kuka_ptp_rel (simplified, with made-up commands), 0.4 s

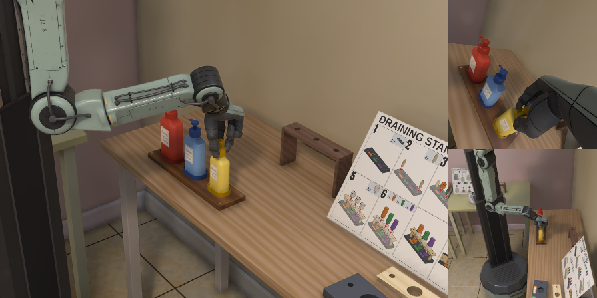R joints -36 -9 111 30 -81 -54, 315 307 148, -1 0 -100, -1 100 0, 19, tips 19 35 149, 31 72 150, 7 74 150, -13 49 72. Torso joints 836. Base. Camera 962 -1043 983, -37 79 -49, 90 43 2

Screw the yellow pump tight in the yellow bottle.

PTP_REL {A1 -7.05, A2 -5.68, A3 4.73, A4 -15.58, A5 12.87, A6 29.81}
GRIP(4.3)
SET_ring({ring_x 0.0, ring_y 1.0, ring_z -3.3})
